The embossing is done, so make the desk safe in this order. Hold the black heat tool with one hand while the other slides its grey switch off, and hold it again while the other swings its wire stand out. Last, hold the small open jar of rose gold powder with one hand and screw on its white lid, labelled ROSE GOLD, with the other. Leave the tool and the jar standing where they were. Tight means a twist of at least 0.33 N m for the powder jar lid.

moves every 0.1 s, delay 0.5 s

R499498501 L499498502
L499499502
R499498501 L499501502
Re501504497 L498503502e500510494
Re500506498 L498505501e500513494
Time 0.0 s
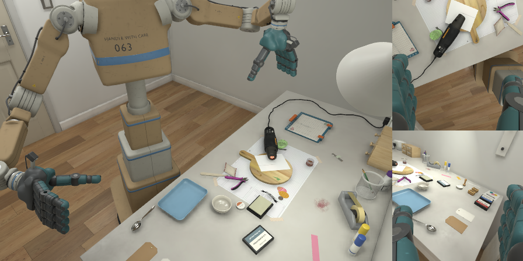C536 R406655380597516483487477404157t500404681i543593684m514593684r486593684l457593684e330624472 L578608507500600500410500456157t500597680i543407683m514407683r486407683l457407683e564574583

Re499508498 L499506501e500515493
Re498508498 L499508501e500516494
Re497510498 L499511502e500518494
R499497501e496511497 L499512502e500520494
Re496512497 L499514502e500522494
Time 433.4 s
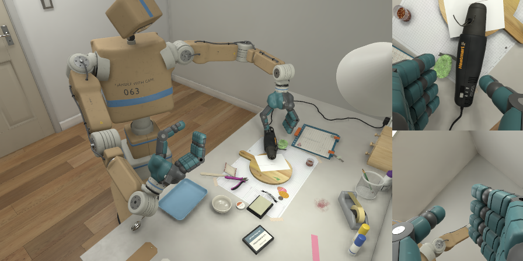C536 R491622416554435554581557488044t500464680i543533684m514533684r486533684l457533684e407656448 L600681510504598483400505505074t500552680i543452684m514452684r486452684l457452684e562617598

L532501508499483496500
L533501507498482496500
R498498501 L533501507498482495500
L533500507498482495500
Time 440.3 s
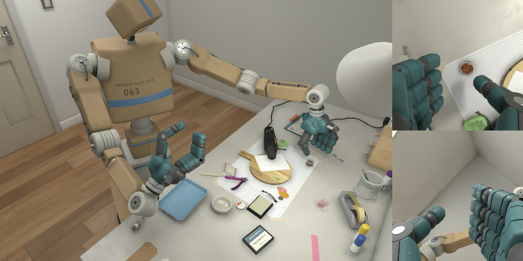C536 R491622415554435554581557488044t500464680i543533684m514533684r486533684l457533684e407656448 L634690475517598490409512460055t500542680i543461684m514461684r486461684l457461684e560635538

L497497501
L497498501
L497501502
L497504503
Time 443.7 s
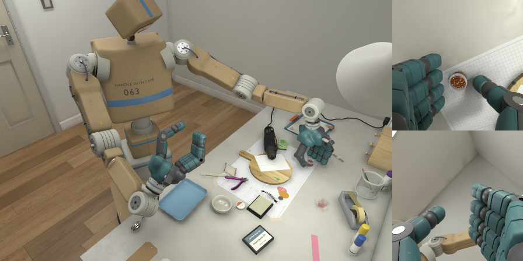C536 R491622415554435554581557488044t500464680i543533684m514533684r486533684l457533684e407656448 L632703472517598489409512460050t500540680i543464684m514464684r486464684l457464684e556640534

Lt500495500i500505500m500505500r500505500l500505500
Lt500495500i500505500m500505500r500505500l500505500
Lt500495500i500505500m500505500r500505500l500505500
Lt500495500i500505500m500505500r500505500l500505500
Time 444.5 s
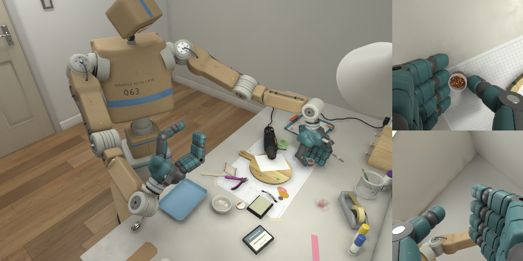C536 R491622415554435554581557488044t500464680i543533684m514533684r486533684l457533684e407656448 L632703472518598489409512460028t500530680i543476684m514476684r486476684l457476684e556640534

Li500506500r500506500l500506500
L497497502i500506499r500506499l500506499
L497496501i500507499r500502499l500507499
L498495501
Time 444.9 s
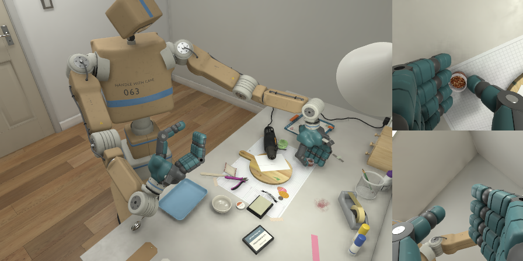C536 R491622415554435554581557488044t500464680i543533684m514533684r486533684l457533684e407656448 L632703472518598489409512460025t500530681i543479684m514479684r486479684l457479684e556640534

L498493501
L497493502
L497494502
hold
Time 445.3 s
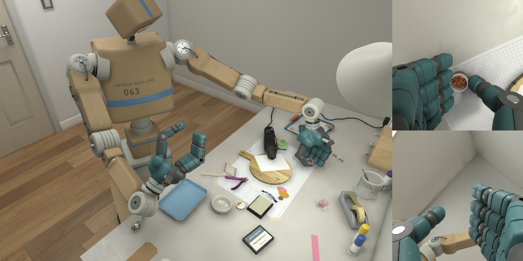C536 R491622415554435554581557488044t500464680i543533684m514533684r486533684l457533684e407656448 L632703472517598489409512460024t500531681i543482684m514482684r486482684l457482684e556640534

Li500503499l500503499
Lt500496499m500503499r500503499
Lt500493498i500504499m500504499r500504499l500504499
R497497503 L497497503t500491497
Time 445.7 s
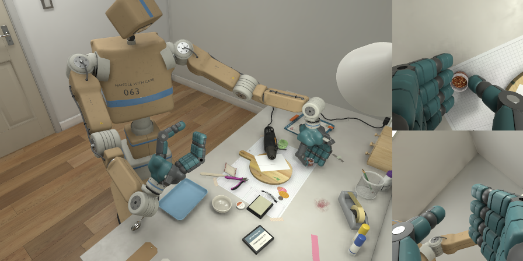C536 R491622415554435554581557488044t500464680i543533684m514533684r486533684l457533684e407656448 L632702472518598489409512460024t500532681i543482684m514482684r486482684l457482684e557639534

L496497506i500504499m500504499r500504499l500504499
L495497510
L495497515
L495498520
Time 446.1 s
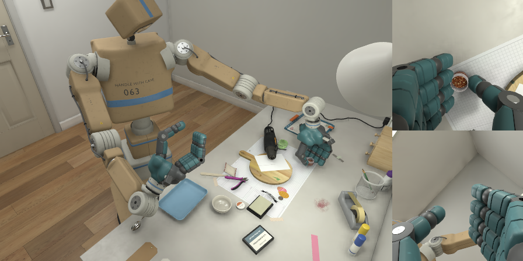C536 R491622415554435554581557488044t500464680i543533684m514533684r486533684l457533684e407656448 L632701472518598489409512460024t500532681i543482684m514482684r486482684l457482684e557639534

L494498522
L493498522
L493498522
L494498521
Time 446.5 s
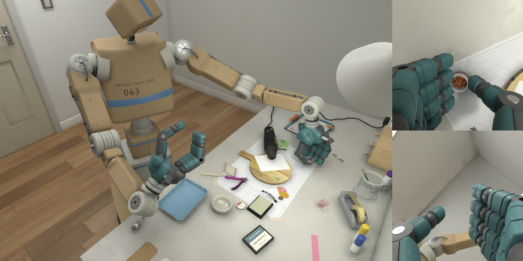C536 R491622415554436554581557488044t500464680i543533684m514533684r486533684l457533684e407657448 L631701474518598489409512460022t500531680i543483684m514483684r486483684l457483684e557641537

L495499516500501501500
L496500510
L497501505
L498501502
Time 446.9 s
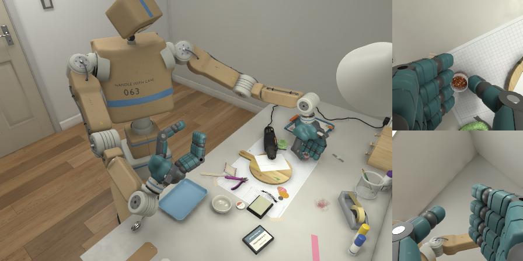C536 R491622416554436554581557488044t500464680i543533684m514533684r486533684l457533684e407657448 L630701482518598489409512460022t500531680i543483684m514483684r486483684l457483684e558645549

hold
L499499501
hold
L498498501
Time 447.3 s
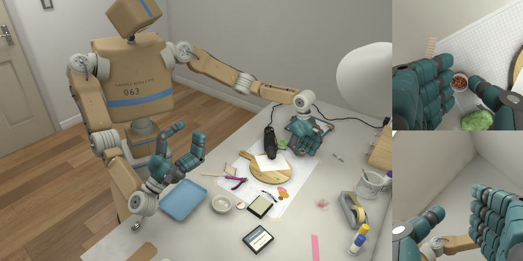C536 R491622416554436554581557488044t500464680i543533684m514533684r486533684l457533684e407656448 L628702489517598489409512461022t500531680i543483684m514483684r486483684l457483684e559646557

hold
hold
hold
hold
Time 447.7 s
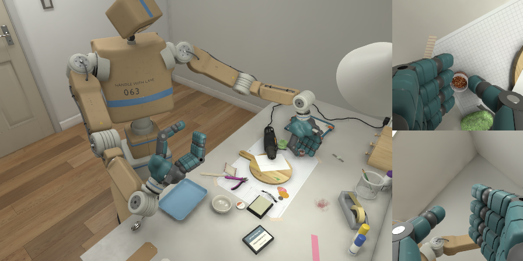C536 R491622416554435554581557488044t500464680i543533684m514533684r486533684l457533684e407656448 L628703489517598489409512461022t500531680i543483684m514483684r486483684l457483684e559647557

hold
L499498500
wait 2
Lt500493498
Lt500497499i500502499m500502499r500502499l500502499
Lt500501500i500499500m500499500r500499500l500499500
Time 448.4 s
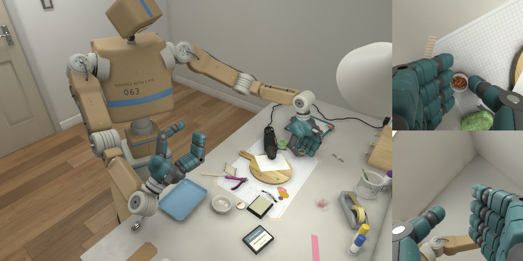C536 R491622416554435554581557488044t500464680i543533684m514533684r486533684l457533684e407657448 L628703489517598489409512461022t500531680i543483684m514483684r486483684l457483684e559647557

hold
Lt500501500i500498500m500498500r500498500l500498500
Lt500502500i500497500m500497500r500498500l500498500
Lt500504500i500496500m500496500r500496500l500496500
Lt500511500i500486500m500484500r500486500l500486500
Lt500511500i500484500m500483500r500484500l500484500
Lt500508500i500488499m500488499r500488499l500488499
Lt500505500
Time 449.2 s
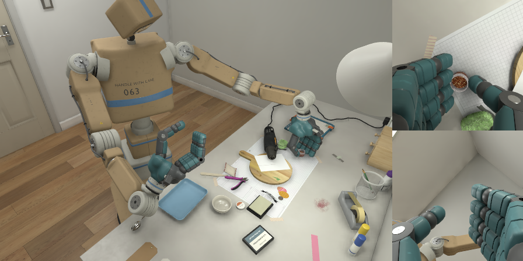C536 R491622416554435554581557488044t500464680i543533684m514533684r486533684l457533684e407656448 L628703489517598489409512461025t500532680i543481684m514481684r486481684l457481684e559647557

Lt500503500
Lt500503500
hold
hold
